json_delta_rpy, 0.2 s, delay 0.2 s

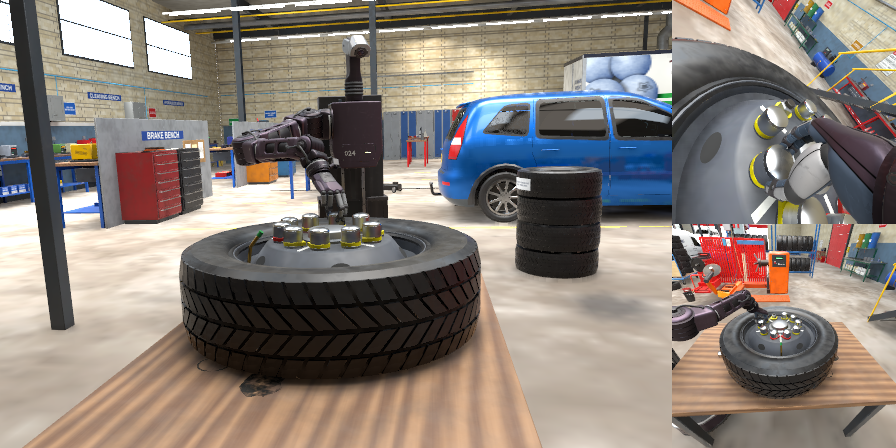R 579 -128 242, 0 0 -100, 89 46 0, 36, tips 12 15 104, 20 66 105, 5 63 105, -9 36 47, -19 35 42. Base. Camera 1972 -243 463, -98 8 -17, 9 100 -3

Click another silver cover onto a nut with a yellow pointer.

{"arm": {"grip": 0.71, "thumb": {"thumb_x": 0.3, "thumb_y": -8.4, "thumb_z": 0.0}, "index": {"index_x": 0.1, "index_y": 7.8, "index_z": 0.0}, "middle": {"middle_x": -0.1, "middle_y": 8.4, "middle_z": 0.2}, "ring": {"ring_x": 0.1, "ring_y": -0.6, "ring_z": 2.6}, "little": {"little_x": -0.3, "little_y": -0.5, "little_z": 1.6}}}
